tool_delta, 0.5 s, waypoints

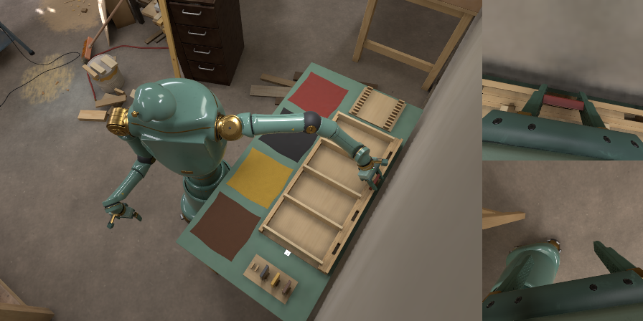R -749 1675 547, 0 100 0, -99 0 12, 110. L 492 1514 630, 51 78 -36, -58 -1 -82, 55. Base. Camera 2396, -8 89 45, 100 9 0

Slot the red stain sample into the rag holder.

R500500500500500500500 L499501501500499500523 B500500500
